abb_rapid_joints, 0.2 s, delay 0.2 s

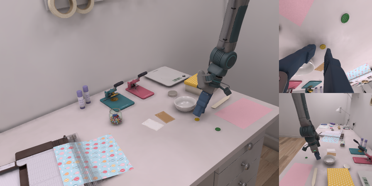R joints -26 58 111 -60 -17 68, 499 295 38, 17 36 -92, -35 89 28, 30. Torso joints 264. Camera -76 1008 630, 71 -52 -47, -62 -78 -8
MoveAbsJ [-25.8,58.4,111.4,-59.7,-16.7,67.6], vmax, fine, tool0;
g_MoveTo 30.0;
Set_torso [264.4];

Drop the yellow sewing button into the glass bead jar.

MoveAbsJ [-25.8,62.2,109.0,-56.2,-17.3,64.1], vmax, fine, tool0;
g_MoveTo 16.6;
